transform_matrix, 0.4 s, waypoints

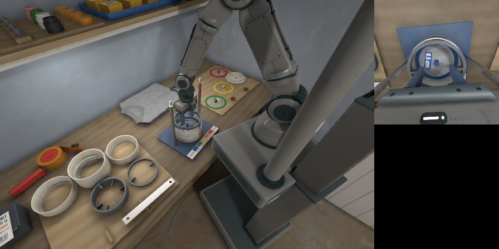R 366 234 124, -1 0 -100, 42 -91 0, 63. Base. Camera -195 511 736, 62 -30 -73, -47 -88 -3
matrix: 0.907 0.421 -0.009 0.366 0.421 -0.907 -0.002 0.234 -0.009 -0.002 -1.000 0.124; gripper: 0.063
base: 0.000 0.000 0.000

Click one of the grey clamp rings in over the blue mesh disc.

matrix: 0.906 0.423 -0.012 0.366 0.423 -0.906 -0.007 0.234 -0.014 0.001 -1.000 0.122; gripper: 0.076
base: 0.000 0.000 0.001
